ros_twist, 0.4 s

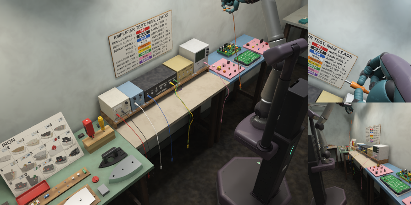R 431 -8 1470, 46 23 -86, 88 -3 47, 0, tips 18 34 106, 19 54 108, 7 45 63, -10 42 56, -22 41 51. Base. Camera -482 1246 2113, 60 -46 -65, -65 -76 -6

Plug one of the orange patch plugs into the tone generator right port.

twist: {linear: {x: 0.000, y: 0.000, z: 0.000}, angular: {x: 0.00, y: 0.00, z: 0.00}}
gripper: {position: 0.000}
thumb: {thumb_x: 0.000, thumb_y: 0.000, thumb_z: 0.000}
index: {index_x: 0.000, index_y: 0.000, index_z: 0.000}
middle: {middle_x: 0.000, middle_y: 0.000, middle_z: 0.000}
ring: {ring_x: 0.000, ring_y: 0.000, ring_z: 0.000}
little: {little_x: 0.000, little_y: 0.000, little_z: 0.000}
cmd_vel: {linear: {x: 0.000, y: 0.000}, angular: {z: 0.000}}
